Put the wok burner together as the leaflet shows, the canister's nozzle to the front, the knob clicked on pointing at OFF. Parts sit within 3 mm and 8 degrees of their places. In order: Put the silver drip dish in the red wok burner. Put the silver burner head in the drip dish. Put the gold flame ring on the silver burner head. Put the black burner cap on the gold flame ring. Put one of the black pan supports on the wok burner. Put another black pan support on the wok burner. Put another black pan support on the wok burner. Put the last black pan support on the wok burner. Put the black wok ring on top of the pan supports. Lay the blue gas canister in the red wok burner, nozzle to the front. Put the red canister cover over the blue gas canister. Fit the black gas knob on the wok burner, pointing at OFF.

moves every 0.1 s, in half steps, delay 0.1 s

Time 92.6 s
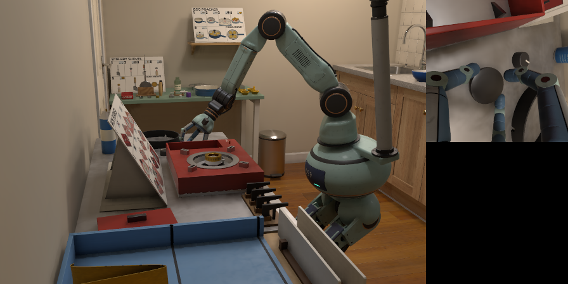C517 R474630652439572466427465559047t500463646i517510642m470523646e557512657

Rt500506499i509505503m503488499
Rt500505499i509505503m502491499
Rt500505499m503493499
R500490500t500507499i501501500m507492498
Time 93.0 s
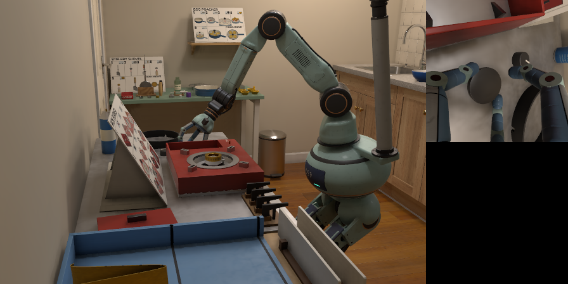C517 R474630652439572466427465559056t500461647i525515645m465521647e557512657

R500476500t500509498i496498499m510490497
R503452495502504499500t500510498i494497498m512489496
R507424483504510499500
R514412464506514498500i498499499
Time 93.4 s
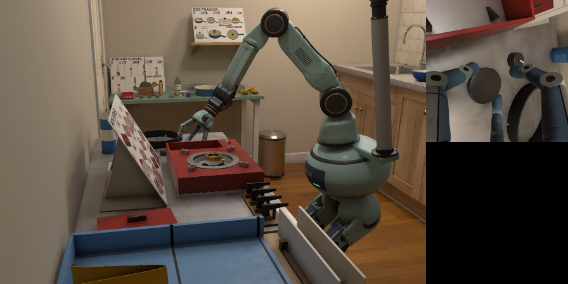C517 R474624652439572467427465559055t500462647i524514645m465520647e561509656

R519410441506518498500t500509498i501500500m509490497
R526432418505520496500t500508498i503501501m507490498
R534462398504516492500t500507498i503502501m506491498
R535482390499512492500i503502501
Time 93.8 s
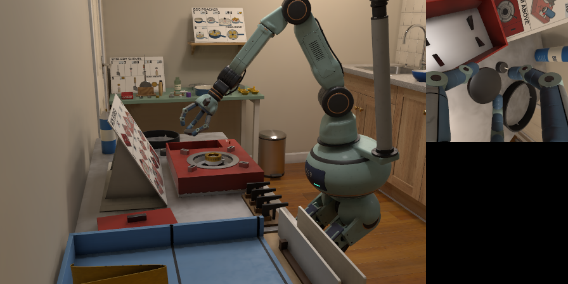C517 R478606640436574479435464567054t500462647i523513644m466521647e578497647

R537488387496510493500
R537490395497508497500t500509498i499499499m510490497
R535492407500508500500t500511497i496497498m512489496
R530492412503508501500t500512497i495497498m513488496
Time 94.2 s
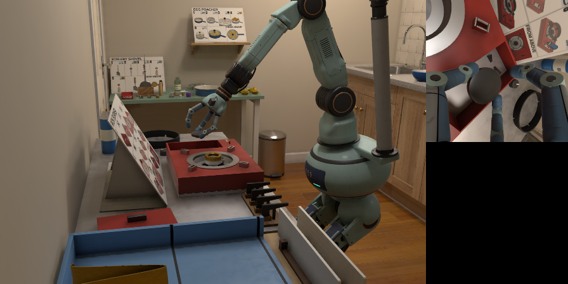C517 R487603616438577483440467573056t500461647i526515645m465520647e586494641

R532492405501508504500
R535490396497510505500i499499500m512488496
R537492393496510508500t500510498i501501501m510488497
R533498403494510508500t500509498i502501501m509488497
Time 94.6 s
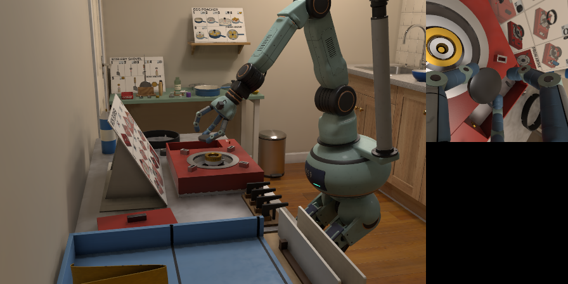C517 R494601596435575489446465577052t500462646i521512643m466521647e588494637

R521512436496506506500m508489497
R511524469497500503500t500508499i502501501
R503522491
Rt500508498
